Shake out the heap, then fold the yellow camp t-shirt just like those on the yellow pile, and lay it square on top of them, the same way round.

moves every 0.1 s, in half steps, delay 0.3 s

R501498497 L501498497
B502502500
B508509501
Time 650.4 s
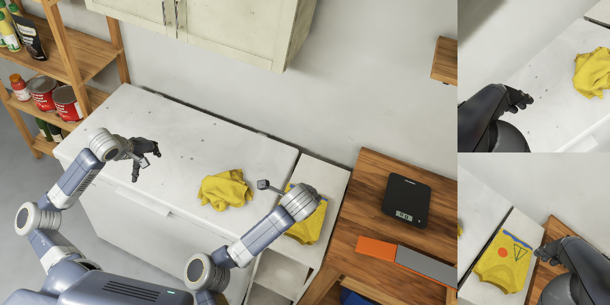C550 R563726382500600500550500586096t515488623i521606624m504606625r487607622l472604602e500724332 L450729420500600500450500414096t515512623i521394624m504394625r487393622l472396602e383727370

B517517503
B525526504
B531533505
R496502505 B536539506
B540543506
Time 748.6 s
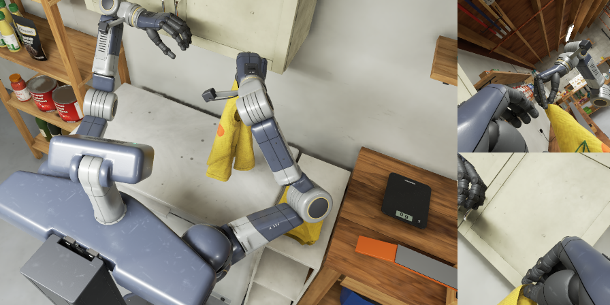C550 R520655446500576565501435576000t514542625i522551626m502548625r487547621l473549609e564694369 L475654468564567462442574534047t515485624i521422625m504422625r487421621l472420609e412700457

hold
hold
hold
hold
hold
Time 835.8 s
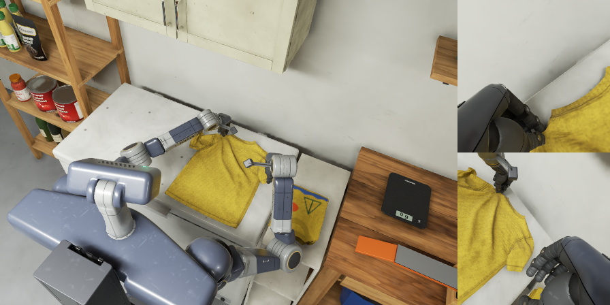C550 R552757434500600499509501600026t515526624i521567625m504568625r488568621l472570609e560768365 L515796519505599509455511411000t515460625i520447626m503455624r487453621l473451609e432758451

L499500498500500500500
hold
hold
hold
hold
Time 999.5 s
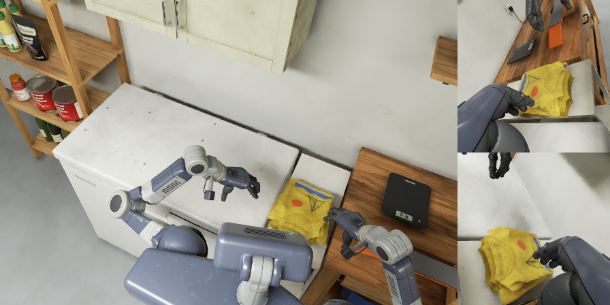C550 R599749374495599513467486593093t515493625i521601626m504601626r488602622l473599605e647760307 L525752408514599502401514492093t515507624i521399626m504399625r487398622l472399604e434754399

R517516516497520507500t500510500i500490500m500489500r500489500 L525518510494476499500t500489500i500509499m500512500r500511500l500509503
R517520516499520506500t500509500i500490500m500488500r500489500l500489501 L526520512494472499500t500488500i500508499m500512500r500511500l500511502
R516520514499520506500t500510500i500490500m500488500r500489500l500488500 L525520510494472499500t500487500i500510500m500512500r500511500l500512501
R514522515499522506500t500509500i500490500m500488500r500488500l500490500 L525520510494472499500t500488500i500512500m500512500r500512500l500512500
R514522515499522506500t500509500i500489500m500488500r500488500l500490499 L525522510492472498500t500490500i500512500m500512500r500512500l500511500
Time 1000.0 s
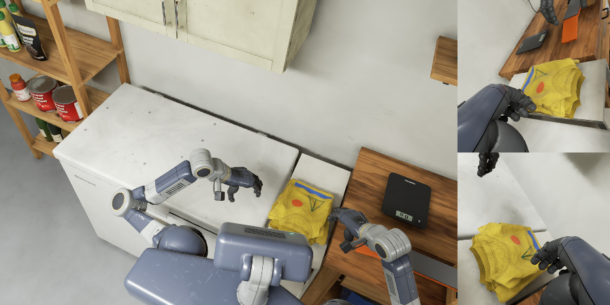C550 R602753378492599512479487597069t515504625i521589626m504589626r488589622l473588609e646762306 L530756411514599499404514475068t515494624i521409626m504412625r487411622l473410609e435754400

R513524513497520507500t500509500i500488500m500488500r500488500l500496500 L524524509492474498500t500491500i500512500m500512500r500512500l500510500e508494509
R512526511497520507500t500510500i500493500m500494500r500494500l500496500 L523524507494474499500t500492500i500512500m500505500r500506500l500505500e509494511
R511526510499520506500t500510500i500493500m500496500r500495500l500497500 L521524508494472499500t500497500i500505500m500504500r500505500l500504500
R511526510498520504500t500507498i500494499m500496499 L521526508494472499500t500501500
R511528510498520504500t500503500i500497500m500498500 L521526508494472499500t500496499i500502499m500503499
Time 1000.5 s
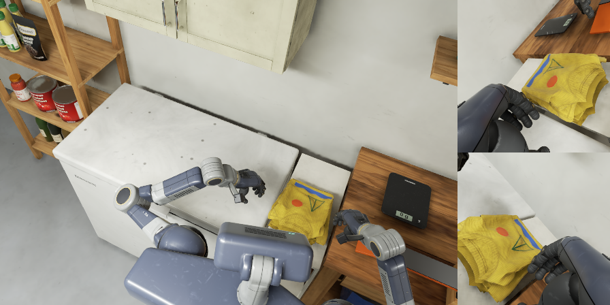C550 R606759382489599511499489599037t515518625i521571626m504570626r488571622l473572609e644766305 L538762414516599496414512450033t515477625i521427626m504431626r487429622l472428609e438753402

R508528509499520506500t500501500 L520526506492472498500t500498500i500503500m500501500
R508528509500520507500i500501500 L519528504493474497500t500495499m500501499
R507530507499520506500t500501500e490516492 L519530504494474499500t501492498i500504499m500502499
R504534507499520506500 L519532504496474498500t500501500i501500500m500499500
R504536507500518507500 L520534506495474496500i500499500m500499501
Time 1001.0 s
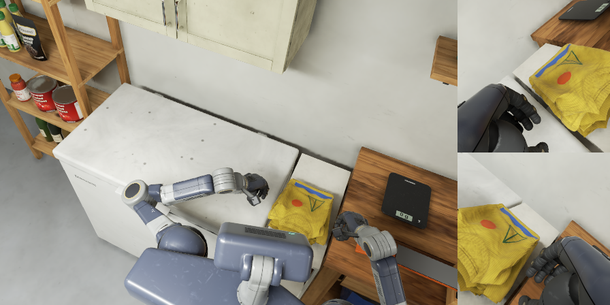C550 R609767385485598512519491598025t515526625i521567626m504566626r488568622l473569609e642771304 L544770416519598494430509429025t515473624i521433625m504434625r487432622l472431609e443754406

R504538507500518507500 L518534506495474496500e524516509
R506540506500518504500 L517536504495474496500e523516507
R505540504500518504500 L515536502495476496500
R502538503500518504500 L513536502495476496500
R501538502500512504500 L509536499496482498500
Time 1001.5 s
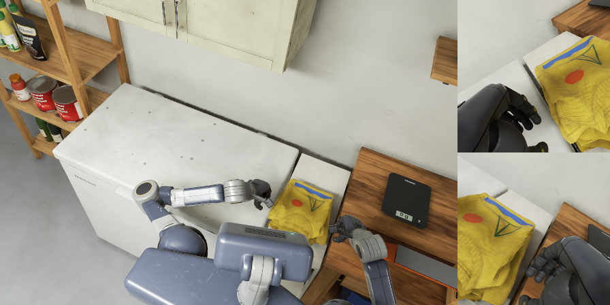C550 R610778388481597514537494593025t515527625i521567625m504566626r488568622l473569609e637778302 L549779418523597494450507413025t515473624i521433625m504433626r487432622l472431609e450758409

R500538500499506503500 L508534497
R498534501e482518483 L506530499500498500500
R498530501e486514485 L503526498
R498522501e488512489 L501520497
R497514499e491508494 L502514499
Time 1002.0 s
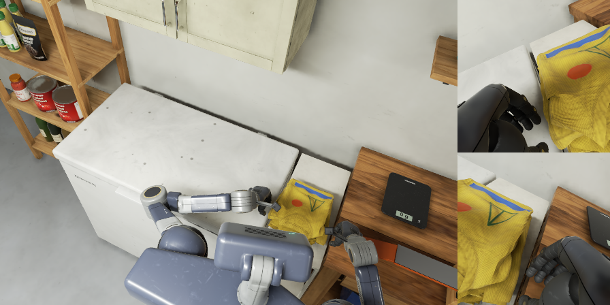C550 R611788389479597516547496588025t515527625i521567625m504566626r488568622l473569609e630786298 L553789418526596494464504407025t515473624i521433625m504433626r487432622l472431609e455765408

R499506498e495504496
Re499502498
hold
hold
R496498500
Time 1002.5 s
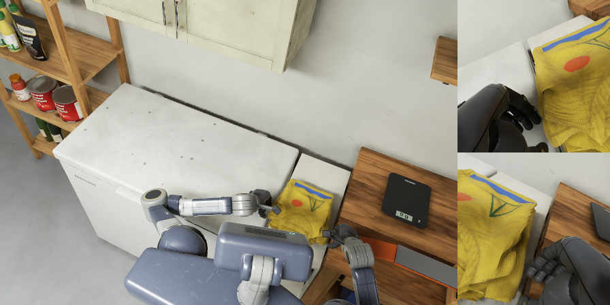C550 R611793389480597516547495588025t515527625i521567625m504566626r488568622l473569609e627789295 L554793419526596495464504407025t515473624i521433625m504433626r487432622l472431609e455767407

R494498501 L502498499
R492500503 L506498499503500501500
R490500504503502501500 L509498499
R489498505 L510498496
R487496506 L508498497
R487496506 L508498497
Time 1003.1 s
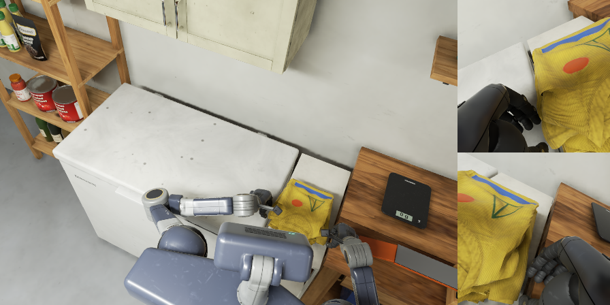C550 R610793390480597516547495588025t515527625i521567625m504566626r488568622l473569609e627789296 L555793419526597496464505407025t515473624i521433625m504433626r487432622l472431609e456767407

R486498504 L508498495500498500500
R486496504 L508496495
R486494504 L508496495e512492509
R486494504 L508494495
R488494503 L507494493
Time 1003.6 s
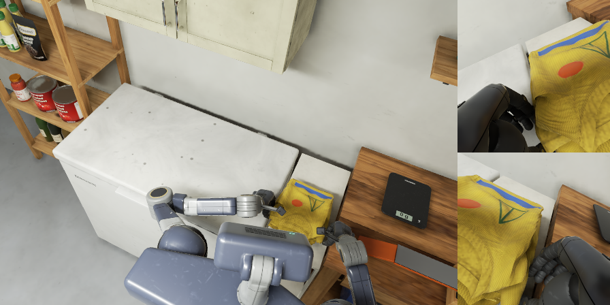C550 R606793392480596517548495587025t515527625i521567625m504566626r488568622l473569609e627789299 L557793418526597496465505406025t515473624i521433625m504433626r487432622l472431609e459767409

R489496502 L507496493
R489496502
L505496492t503500501
Rt503500500i502501500 Li502501501
Lt504500501
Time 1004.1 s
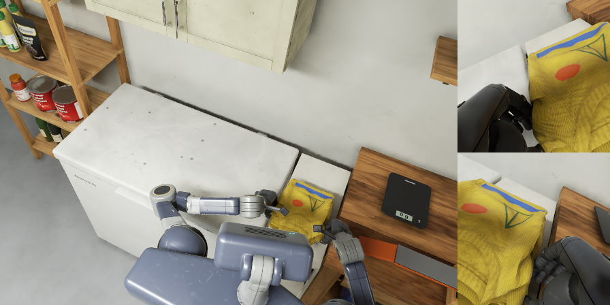C550 R604792393480596517549495587024t513527624i520566625m504566626r488568622l473569609e628789302 L559792418525597496466505406025t513473624i520433625m504433626r487432622l472431609e462766410

Li502501500
Rt504500500 Lt505501500
Li502501499
Lt505501500
Rt504500500i502500501
Lt505501500i502502500
hold
Rt504500500
R490500499 L505498492
R493500497t504501500 L503498493501504497500t505500500i501501500
R498496497 L497494495500504496500
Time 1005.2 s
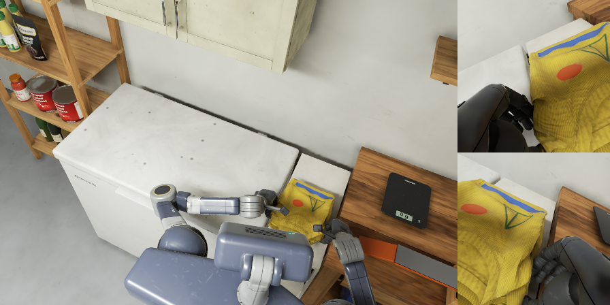C550 R605791393480597517549495587025t514526624i521567626m504566626r488568622l473569609e628788302 L558792418525597497466505406025t515474624i521433625m504433626r487432622l472431609e462765411

R503492493501496502500 L492490495498504497500
R506490491 L490488499i500501500
R511486491t500500501i500500499 L487484501i499500500
R511480491t498500500i499500499 L485480502t497499500i499499500
R511472491t497500500e521480503 L487474501t496499500i499499500
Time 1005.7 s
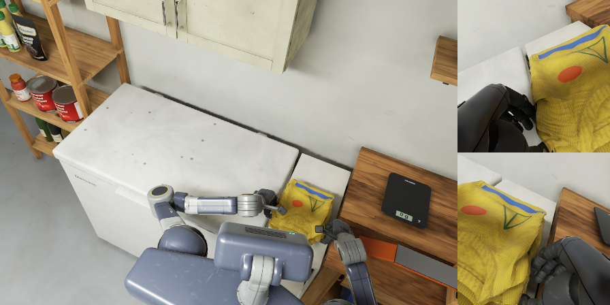C550 R605790392479596517548495588025t518527624i522567626m504566626r488568622l473569609e628788301 L558791417527596495464505407025t519474624i522434625m504433626r487432622l472431609e460766410

R509470492i499500500 L487470501
R507470493 L488470500t498500500
R503474493 L490476499e494482506
R503480493 L493482500
R502488496 L496488498
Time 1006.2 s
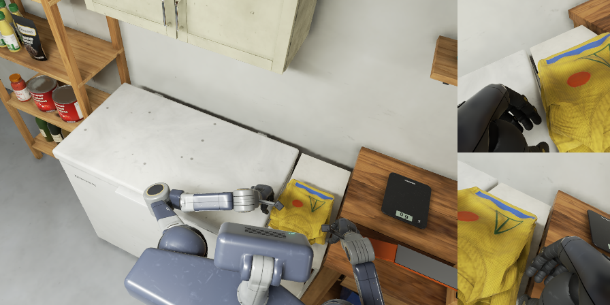C550 R608784390479596517547494588024t515527624i521567625m504566626r488568622l473569609e632785301 L554784418527596495464505407025t516473624i521433625m504433626r487432622l472431609e458763410

hold
L499498498
hold
R499498498
Re489510509
Re474528519
Re463536523
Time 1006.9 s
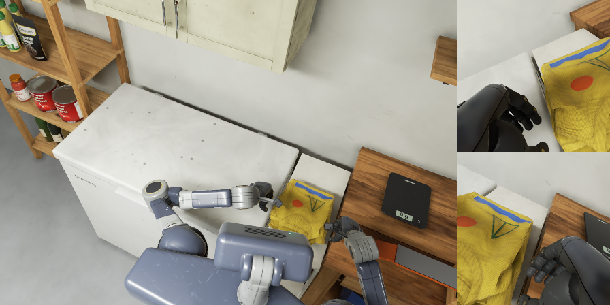C550 R609780390479596517547495588024t515527624i521567625m504566626r488568622l473569609e634782303 L553781418527596495464505407025t515473624i521433625m504433626r487432622l472431609e457760411

Re459534525
R498500497501498497500t500502500m500499500r500498500l500498500e461530517
R495500492506498494500t500506498i500498499m500498499e471524499
R490498485511496491500t500501500i499500500m500499500
R488500477516494488500t500504499i500498500m500498499
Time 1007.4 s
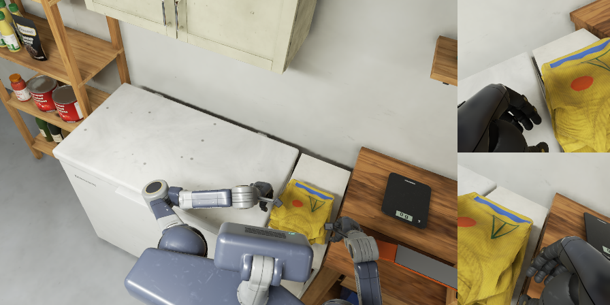C550 R609780390479596517547495588024t515527624i521567625m504566626r488568622l473569609e627789307 L553781418527596495464505407025t515473624i521433625m504433626r487432622l472431609e457760411

R486500473519492486500t500507498i500496499m500498499
R486500473521492485500t501510497i500494499m500497499
R484500475521492485500t500497501i500501501m500501501
R485500476521492485500t499493502i500502501
R487502480519492486500i500503501
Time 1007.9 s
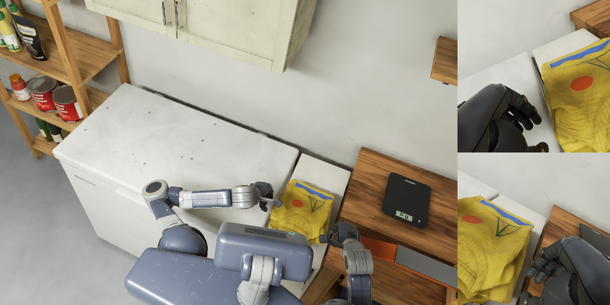C550 R607780386487595527542480589017t515532623i521564625m504564625r488566622l472568609e616797301 L553781418527596495464505407025t515473624i521433625m504433626r487432622l472431609e457760411

R490500485516492488500
R493498488514494489500
R494498490513494490500
R493500488516494488500
R490504485519492486500
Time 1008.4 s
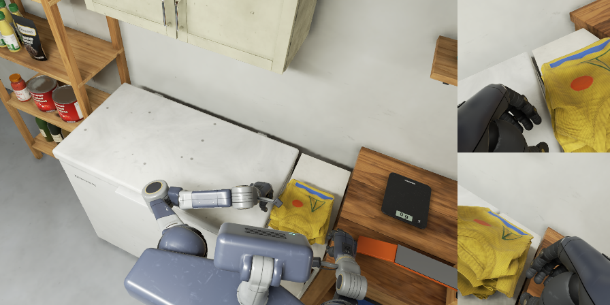C550 R604780381497590544531459586020t515530624i521564625m504565626r488566622l472568609e583808293 L553781418527596495464505407025t515473624i521433625m504433626r487432622l472431609e457760411

R489508486523492488500
R492512486524492490500
R494518487522492491500e431454498
R493520488522492491500e446460501
R494522490524492490500e458466508
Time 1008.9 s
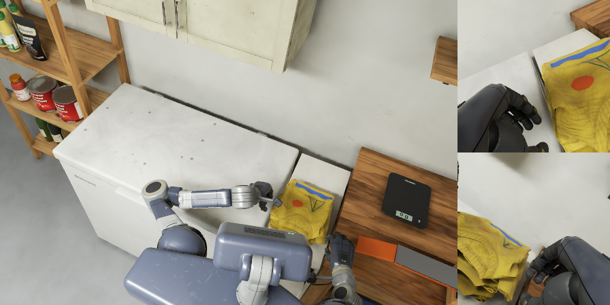C550 R602780379504580559521441578020t515529624i521565625m504565626r488566622l472568609e541799302 L553781419527596495464505407025t515473624i521433625m504433626r487432622l472431609e457760411

R493524493526492489500e470476509
R494524494525492491500e485486507
R494524494525492491500e497496502
R500522496524494492500
R502520499518496496500
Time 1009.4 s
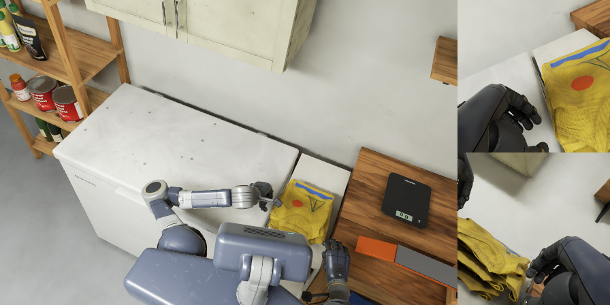C550 R600785377506564576509423564020t515529624i521565625m504565626r488566622l472568609e526788303 L553781419527596495464505407025t515473624i521433625m504433626r487432622l472431609e457760411

R503516501515498498500
R503512501511498498500
R500506500506498499500
hold
hold
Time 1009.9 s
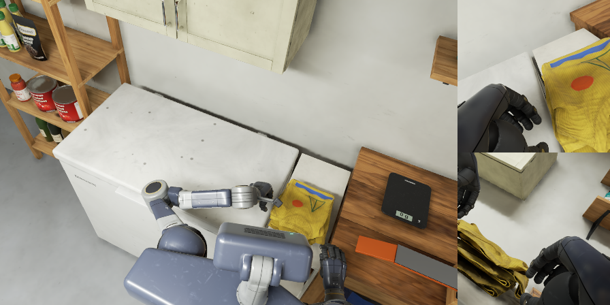C550 R600791377505548588502412548020t515529624i521565625m504565626r488566622l472568609e526788304 L553781418527596495464505407025t515473624i521433625m504433626r487432622l472431609e457760411

hold
hold
R502500503
R503500508
R501500509
R501500509
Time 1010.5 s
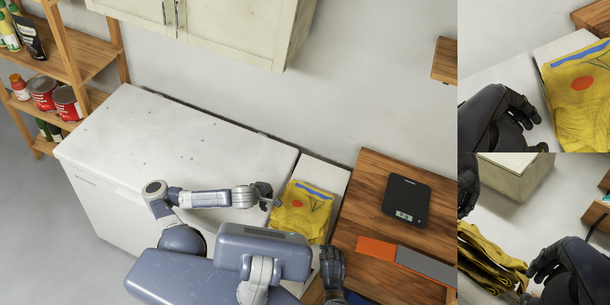C550 R600791378504545589501411545020t515529624i521565625m504565626r488566622l472568609e527789304 L553781418527596495464505407025t515473624i521433625m504433626r487432622l472431609e457760411

R501500509
R501500509
R501500509
R501500509
R503500508
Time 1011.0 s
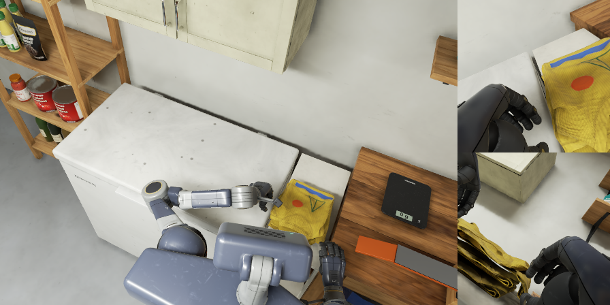C550 R600792381504545589501411545020t515529624i521565625m504565626r488566622l472568609e528790304 L553781418527596495464505407025t515473624i521433625m504433626r487432622l472431609e457760411

R503500508
R501500509
R501500509
R501500509
R501500506
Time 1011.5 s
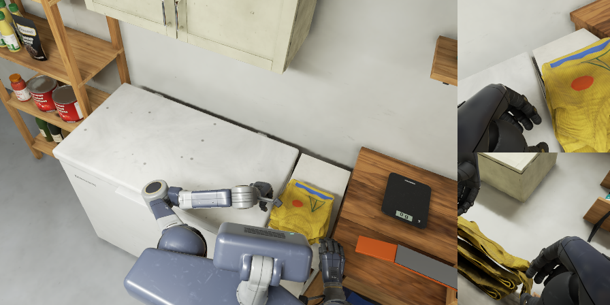C550 R600792384504545589501411545020t515529624i521565625m504565626r488566622l472568609e529791303 L553781418527596495464505407025t515473624i521433625m504433626r487432622l472431609e457760411

R502500503
hold
hold
R499500498
hold
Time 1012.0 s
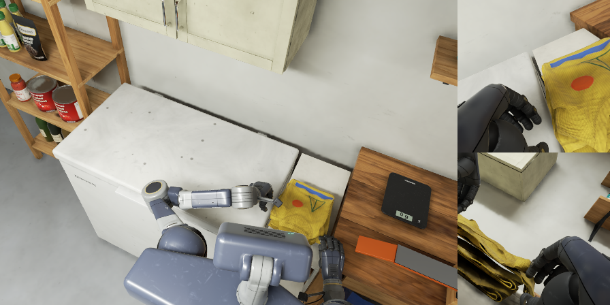C550 R601792386504545589501411545020t515529624i521565625m504565626r488566622l472568609e530792303 L553781418527596495464505407025t515473624i521433625m504433626r487432622l472431609e457760411

Rt500503501i500497500m500496500r500496500l500497500
R501496497t500504501i500495500m500494500r500494500l500495500
R501494497t500505500i500495500l500495500
R501494497t500506500i500495500m500494500r500494500l500495500
R502494499t500506500i500495500m500494500r500494500l500495500
R502494499t500505500i500494500m500494500r500494500l500495500
R501494497t500506500i500494500m500494500r500494500l500495500
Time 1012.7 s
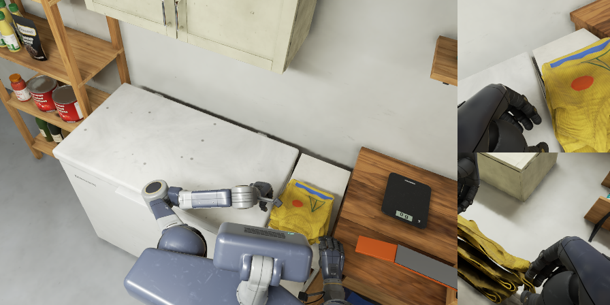C550 R601792386504545589501411545011t515533625i521560626m504559626r488560622l472563609e530792303 L553781418527596495464505407025t515473624i521433625m504433626r487432622l472431609e457760411

R501492497t500506500i500494500m500494500r500494500l500495500
R501492497t500507499i500494499m500493499r500494500l500495500
Rt500508499i500493498r500495499l500495500
Rt501510497m500496498l500495500
Rt502522492i499489496m501493496
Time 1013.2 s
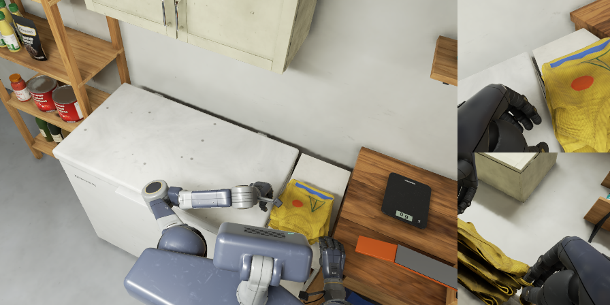C550 R601790386504545589501411545000t515538626i521554626m504552627r488551622l472555609e530792303 L553781418527596495464505407025t515473624i521433625m504433626r487432622l472431609e457760411

Rt504533485i498483493m501490494
Rt504536482i497481491m501489494
hold
hold
hold
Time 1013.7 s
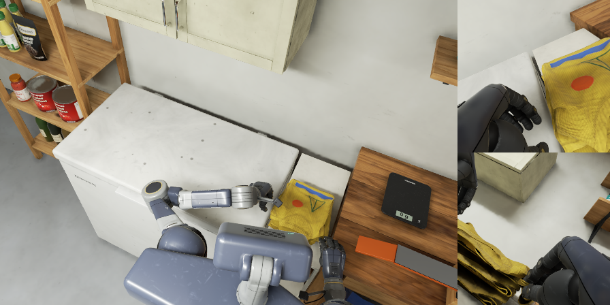C550 R601790386504545589501411545000t514540626i519551626m504551626r488547621l472549609e531792303 L553781418527596495464505407025t515473624i521433625m504433626r487432622l472431609e457760411

hold
Ri497482492
R502500496
Re500500507
hold
R500498500
hold
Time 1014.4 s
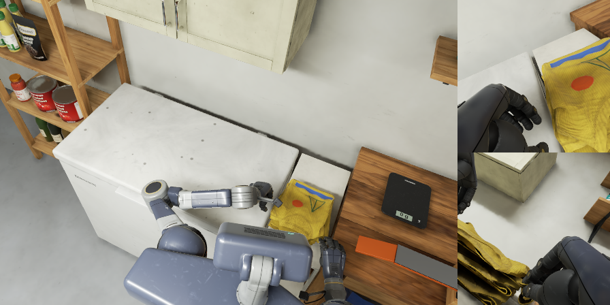C550 R601790386504545589501411545000t515541625i521550626m505551627r488547621l472549609e531792303 L553781418527596495464505407025t515473624i521433625m504433626r487432622l472431609e457760411

R501496497501500502500
R500494496503500501500
R500492496504500500500
R498492497506500501500
R498494497506500501500
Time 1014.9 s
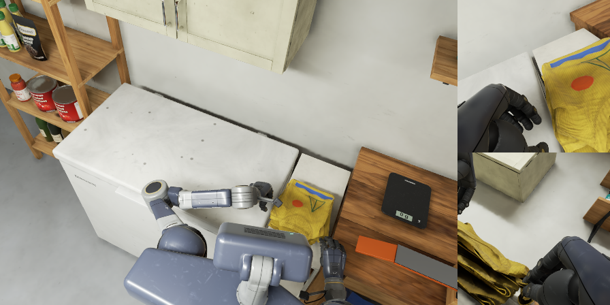C550 R601789386504545589502411545000t515541625i521550626m504551627r488547621l472549609e531792304 L553781418527596495464505407025t515473624i521433625m504433626r487432622l472431609e457760411

R497494495507500500500
R493494497507500500500
R490496499506500501500
R490498499504500500500
R490498499504500500500
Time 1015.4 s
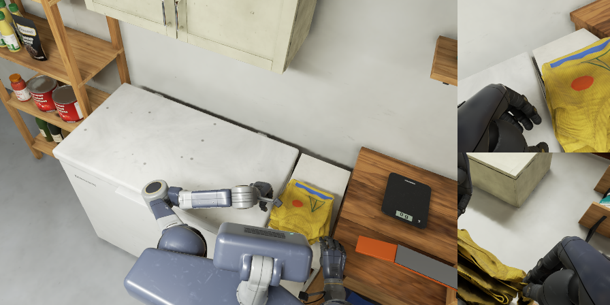C550 R600787386504540592502408540000t515541625i521550626m504551627r488547621l472549609e530791304 L553781418527596495464505407025t515473624i521433625m504433626r487432622l472431609e457760411

R488498500504500500500
R487500498
R487500498
R490498499
R490498499
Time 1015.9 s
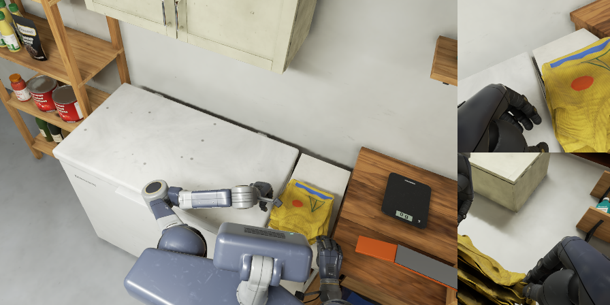C550 R597787386504536593502407536000t515541625i521550626m504551627r488547621l472549609e527789304 L553781418527596495464505407025t515473624i521433625m504433626r487432622l472431609e457760411

R490500499e491490508
R488500500e490488514
R490498499e490488511
R493498500
R494500499
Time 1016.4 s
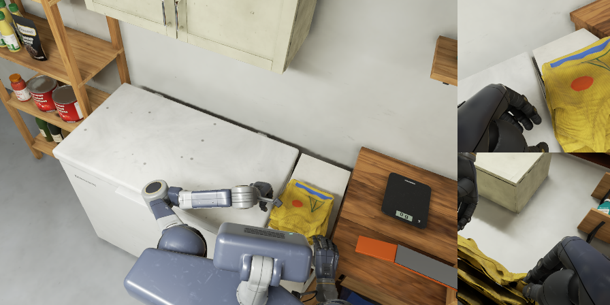C550 R594787387504536593502407536000t515541625i521550626m504551627r488547621l472549609e524786304 L553781418527596495464505407025t515473624i521433625m504433626r487432622l472431609e457760411

hold
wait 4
R499500498
R494500499
R491500501
R491500501e493490511
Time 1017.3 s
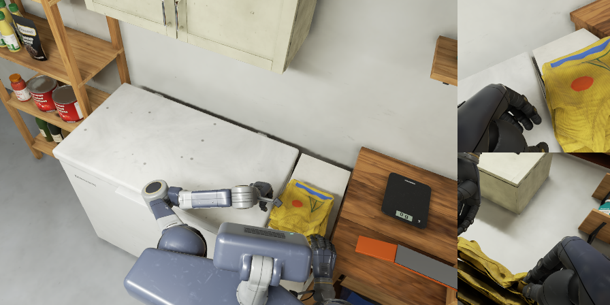C550 R593787387504536593502407536000t515541625i521550626m504551627r488547621l472549609e522784305 L553781418527596495464505407025t515473624i521433625m504433626r487432622l472431609e457760411

R490502499e491488515
R490500499e493490507
R493500500e498494501
hold
hold
